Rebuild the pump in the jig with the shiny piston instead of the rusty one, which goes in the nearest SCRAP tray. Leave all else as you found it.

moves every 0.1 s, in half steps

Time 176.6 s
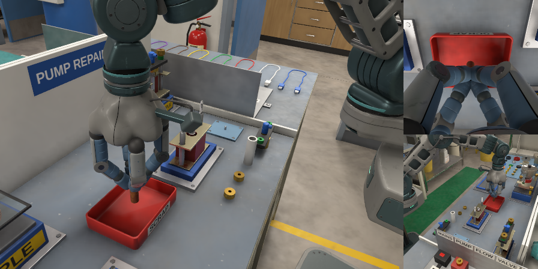C532 R480585343500600500406500465000t500491657i509500657m500510657r490500657e545498367

R500536500
R500530500
R500520500
R500508500
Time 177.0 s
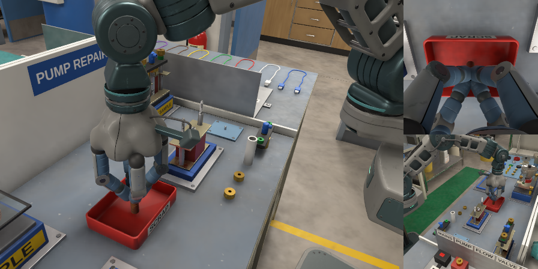C532 R480590343500600500406500465000t500491657i509500657m500510657r490500657e544500367

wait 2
Rt500509495i483500490m500483490r517500490
Rt500503498i494500497m500494497r506500497
Rt500499500i501500500m500501500r499500500
Rt500497500i503500500m500503500r497500500
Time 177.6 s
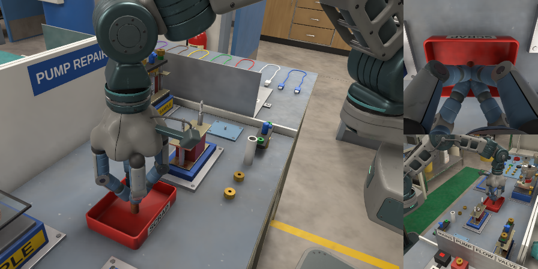C532 R480590343500600500406500465003t500489657i510500658m500512658r488500658e544500367

Rt500495500i505500500m500505500r495500500
R500500500t500484499i517500499m500516499r484500499
Rt500486500i514500500m500513500r487500500
Rt500492500m500508500r492500500
